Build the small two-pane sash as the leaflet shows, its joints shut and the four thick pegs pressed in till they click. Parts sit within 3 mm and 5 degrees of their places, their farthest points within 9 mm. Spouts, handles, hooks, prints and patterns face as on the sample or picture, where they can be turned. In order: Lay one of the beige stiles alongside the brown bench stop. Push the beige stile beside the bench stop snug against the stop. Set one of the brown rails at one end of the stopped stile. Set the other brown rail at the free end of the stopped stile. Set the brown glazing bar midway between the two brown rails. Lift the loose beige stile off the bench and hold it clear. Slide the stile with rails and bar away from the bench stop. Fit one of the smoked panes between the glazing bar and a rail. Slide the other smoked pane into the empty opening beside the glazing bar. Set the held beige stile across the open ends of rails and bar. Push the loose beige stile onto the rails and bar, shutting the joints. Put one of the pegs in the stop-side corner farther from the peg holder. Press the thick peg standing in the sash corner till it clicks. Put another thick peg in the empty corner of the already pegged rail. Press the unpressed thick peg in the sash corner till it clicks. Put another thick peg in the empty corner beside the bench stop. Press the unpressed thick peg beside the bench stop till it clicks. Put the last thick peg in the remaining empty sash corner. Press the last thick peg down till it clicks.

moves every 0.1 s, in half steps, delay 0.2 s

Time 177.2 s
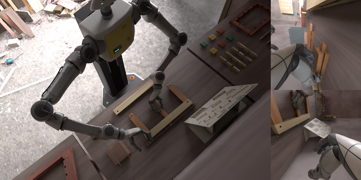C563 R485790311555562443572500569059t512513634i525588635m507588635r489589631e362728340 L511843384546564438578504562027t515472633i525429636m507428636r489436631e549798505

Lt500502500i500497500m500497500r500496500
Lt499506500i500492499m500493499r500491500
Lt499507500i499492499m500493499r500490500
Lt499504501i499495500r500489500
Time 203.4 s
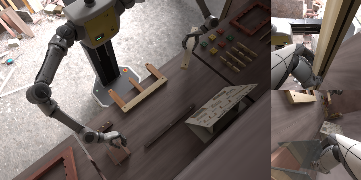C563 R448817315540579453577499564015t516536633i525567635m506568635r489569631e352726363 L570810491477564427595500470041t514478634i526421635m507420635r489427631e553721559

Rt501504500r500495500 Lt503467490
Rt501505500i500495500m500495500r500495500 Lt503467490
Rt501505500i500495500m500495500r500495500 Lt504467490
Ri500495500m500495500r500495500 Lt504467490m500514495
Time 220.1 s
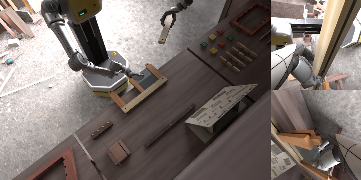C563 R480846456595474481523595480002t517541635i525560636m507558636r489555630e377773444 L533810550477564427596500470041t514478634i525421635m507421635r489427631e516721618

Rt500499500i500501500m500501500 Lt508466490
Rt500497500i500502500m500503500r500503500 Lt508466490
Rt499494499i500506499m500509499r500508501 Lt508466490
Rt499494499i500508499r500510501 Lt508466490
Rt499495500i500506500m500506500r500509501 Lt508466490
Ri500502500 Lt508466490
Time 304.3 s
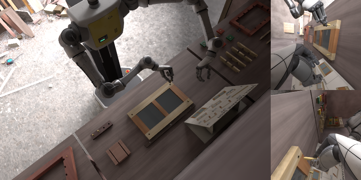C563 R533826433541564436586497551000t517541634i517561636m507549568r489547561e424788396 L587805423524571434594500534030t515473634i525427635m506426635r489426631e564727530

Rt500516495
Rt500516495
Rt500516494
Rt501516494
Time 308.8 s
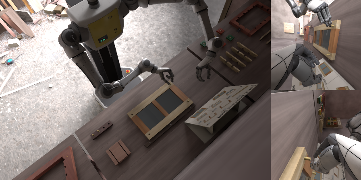C563 R532832433545562436585492552005t516535634i517566636m507547579r489543571e421792398 L587805423524571434594500534030t515473634i525427635m506426635r489426631e564727530

Rt501504500i501495500
Ri501495500
Rt501504500i501495500
Rt500503500i500495500
Rt500503500i500495500
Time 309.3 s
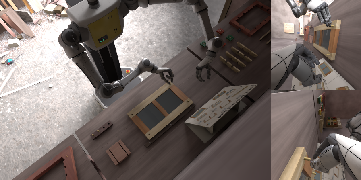C563 R532832433545562436585492552000t517538634i518562636m507547580r489543571e421792398 L587805423524571434594500534030t515473634i525427635m506426635r489426631e564727530

Rt500503501i500495500
Rt501503500
Rt501504500
Rt501505498i501495498
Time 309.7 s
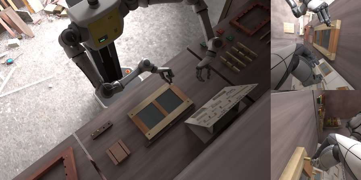C563 R532832433545562436585492552000t517542635i518557636m507547580r489543571e421792398 L587805423524571434594500534030t515473634i525427635m506426635r489426631e564727530

Rt501506498m500500498r500500497
Rt500504499i500498499m500500497
Rt501505499m500500498
Rr500501500
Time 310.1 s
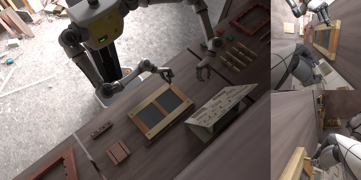C563 R532832433545562436585492552000t517541635i518553635m507547579r489543570e421792398 L587805423524571434594500534030t515473634i525427635m506426635r489426631e564727530

Rt501505499i500501500m500500501r500500501
Rt501504499
Ri500502501m500500501r500500501
Rm500500501r500500501
Rm500500501
Rt501506498i500496498m500500499r500500499
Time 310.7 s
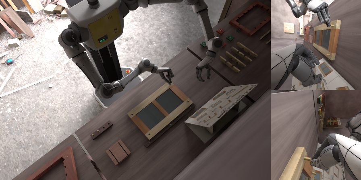C563 R532832433545562436585492552000t517541635i518555635m507547578r489544570e421792398 L587805423524571434594500534030t515473634i525427635m506426635r489426631e564727530

R497502499t501506498i501495498m500500497r500500497
R497508499
R497512499t500503499i500501500m500500499r500500499
R498514501m500500501r500500501
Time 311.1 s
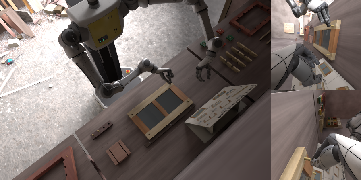C563 R532832433545562436585492552000t517541635i519553635m507547577r489544568e421792398 L587805423524571434594500534030t515473634i525427635m506426635r489426631e564727530

R496516502t502512496i501491496
R496520500t505524491i504479490m500500499r500501499
R497524499t507535484i507469482m500500497r500500497
R497526497t508536483i507468481r500500497
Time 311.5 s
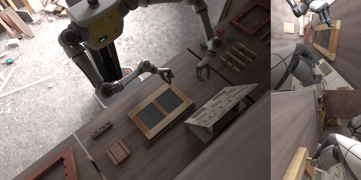C563 R532834433545562436585492552000t517541635i518552635m507547577r489544568e421793399 L587804423524571434594500534030t515473634i525427635m506426635r489426631e564727530

R497528497t505537482m500500497r500500497
Rt505537482m500500497r500501497
Rt505536482m500500497r500501497
Rt505536482m500500497r500501497
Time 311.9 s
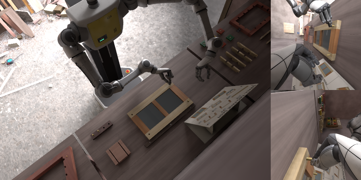C563 R532834434546561435585491552000t517542635i519552635m507547573r489544565e420794400 L586804423524571433594500534030t515473634i525427635m506426635r489426631e564727529

Rt505537482m500500497
R498524496t505536482m500501497r500501498
R498516496t505536482r499501499
R497502497t505537482m500501499
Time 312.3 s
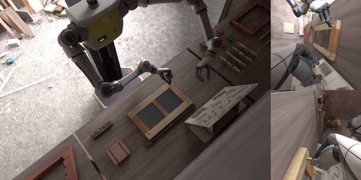C563 R532834434546561435585491552000t517542635i519552635m507547570r489545561e420794400 L587804423524571434594500534030t515473634i525427635m506426635r489426631e564727529

R497484497t505536482e504486489
R497474499t504534484i506470483
R498470501t502521492i503484493m500500501r500500501
R496478502t502521492m500500502r501500502
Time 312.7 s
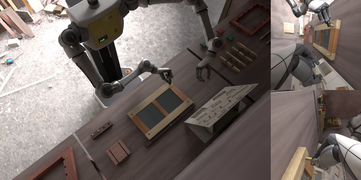C563 R533832433545562436585492552000t517543635i519552635m507548568r488546560e421793399 L587805423524571434594500534030t515473634i525427635m506426635r489426631e564727530

Rt502519493i503484493m500500503r501499502
Rt502521492i503483492r500499502
R497500499t503524491i504480491
Rt505535483i507468482m500500499
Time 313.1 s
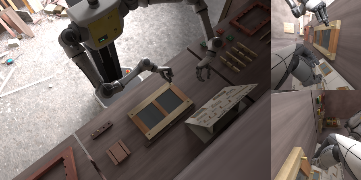C563 R532829433545562436585492552000t517543635i518553635m507548570r489546562e422791397 L587804423524571434594500534030t515473634i525427635m506426635r489426631e564727530

Rt506530486i505472485m500500497r500501497
R493498499t505525488i505476488
R485498491t503516492i503485493m500500501r500500501
R472498482500502500500t501505497i501498498m500499508r500499506
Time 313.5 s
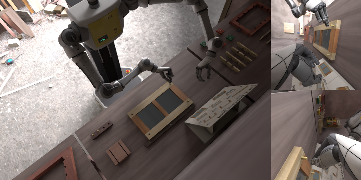C563 R532829433545562436585492552000t517544634i518554635m507548569r489546562e421791397 L587805423524571434594500534030t515473634i525427635m506426635r489426631e564727530

R450496468500506500500t499493500i499510501m500500508r501496508
R429496455500508500500t499494500i499508501m500500507r500498508e443500462
R415496444500510500500t499492500i499510501m500500505r500499505e429496455
R408496438501510502500i499505500e420494455
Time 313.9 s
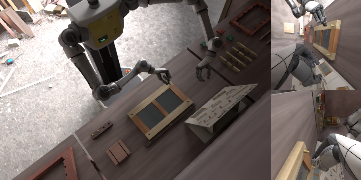C563 R525829428543562435587492549000t517542634i519559635m507548576r489543568e416791394 L587805423524571434594500534030t515473634i525427635m506426635r489426631e564727530

R406496437501510502500t499494500i498506500e414494460
R406498437501510502500t499495501i498505500e411490463
R406498437500512500500e410486466
R406498437498512501500
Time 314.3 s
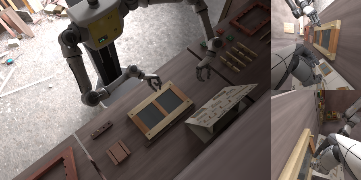C563 R507828416538563433590492544007t516534634i517567636m507547580r489543571e400790385 L587805423524571434594500534030t515473634i525427635m506426635r489426631e564727530

R406498437498512501500
R406496437499512503500t500501500e406474477
R406496437501510502500e406466477
R406496437501510502500e406462481
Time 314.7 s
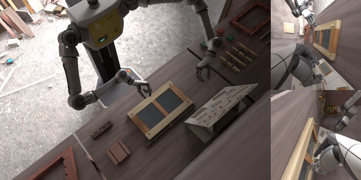C563 R487828402533563430593493537011t515531634i517570636m507547580r489543571e380787379 L587805423524571434594500534030t515473634i525427635m506426635r489426631e564727530

R405498435500512500500e405460488
R408496436498512501500
R408498436498510501500
R406498437501510502500
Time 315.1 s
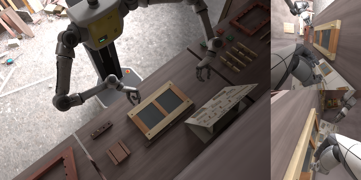C563 R468827389527564428595493530010t515532634i517570636m507547580r489543571e359780375 L587804423524571434594500534030t515473634i525427635m506426635r489426631e564727530

R406498437501510502500e414442504
R407496439498510501500e421438505
R406496437498510501500
R408496436500512500500
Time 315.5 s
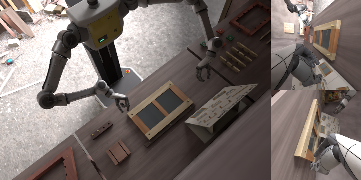C563 R449827376521564427597494523010t515532634i517570636m507547580r489543571e339769375 L587804423524571434594500534030t515473634i525427635m506426635r489426631e564727530

R408496436501512502500
R406498437499510503500e441436520
R408496438498510501500e445436520
R409496440500510500500e454438521
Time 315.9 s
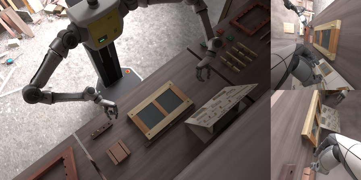C563 R429826362515565425599495516010t516532634i517570636m507547580r489543571e323756378 L587804423524571434594500534030t515473634i525427635m506426635r489426631e564727530

R415498442501510502500e463446519
R424500449499508503500e474458516
R444506464498506501500
R464512479500504500500
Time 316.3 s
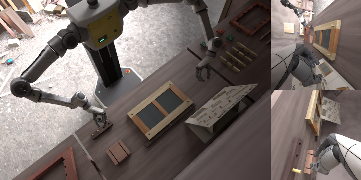C563 R411826350510565424600496509010t516532634i517570636m507547580r489543571e312742383 L587805422524571434594500534030t515473634i525427635m506426635r489426631e564727530

R482522490
R494524496
hold
R499504503
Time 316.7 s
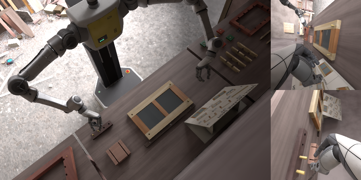C563 R405829345508565424600496507010t515532634i517570636m507547580r489543571e310740385 L587804422524571434594500534030t515473634i525427635m506426635r489426631e564727530

hold
hold
hold
R501498502
hold
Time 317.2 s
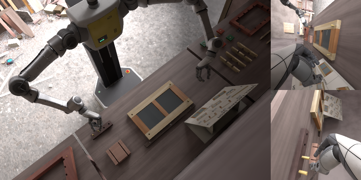C563 R405831345508565424600496507010t515532634i517570636m507547580r489543571e310742385 L587804422524571434594500534030t515473634i525427635m506426635r489426631e564727530

R502498504
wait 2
R498500501
R498506501
R499514503497502499500
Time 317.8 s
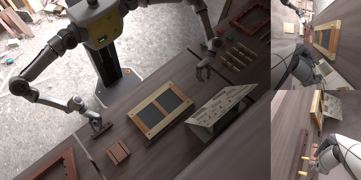C563 R405831345508565424600496507010t515532634i517570636m507547580r489543571e310742385 L587804422524571434594500534030t515473634i525427635m506426635r489426631e564727530

R499520503
R499524503
R498520501
R499516503
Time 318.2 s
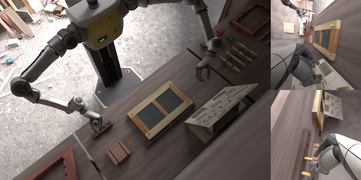C563 R405834345507564423600496506010t515532634i517570636m507547580r489543571e310745385 L587805422524571434594500534030t515473634i525427635m506426635r489426631e564727530

hold
R501502502
hold
Rt500504500i500496500
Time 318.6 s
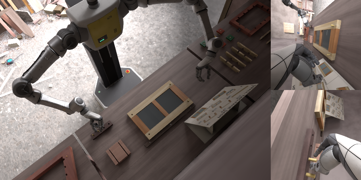C563 R405837345507564423600496506010t515532634i517570636m507547580r489543571e311748385 L587804422524571434594500534030t515473634i525427635m506426635r489426631e564727530

R498498501t501505500i501495500
Rt501505500i501495500
Rt501505500i501495500
Rt501505500i500495500
Rt501504500i500495500
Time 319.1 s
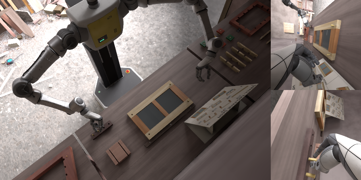C563 R405837345507564423600496506004t516537634i517565636m507547580r489543571e311748385 L587804422524571434594500534030t515473634i525427635m506426635r489426631e564727530

Rt500501500
Rt501506498i501493497m500500499r500500499
Rt502512496i502487495m500500496r500500497
Rt503517494i503484493
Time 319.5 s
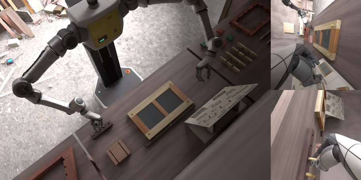C563 R405837345507564423600496506000t517539635i517562637m507547580r489543571e311748385 L587804422524571434594500534030t515473634i525427635m506426635r489426631e564727530

Rt502516494m500500497r500500497
Rt501516494m500500497r500500497
Rt501516494i502484494m500500497r500500497
Rt501515495m500500497r500500497
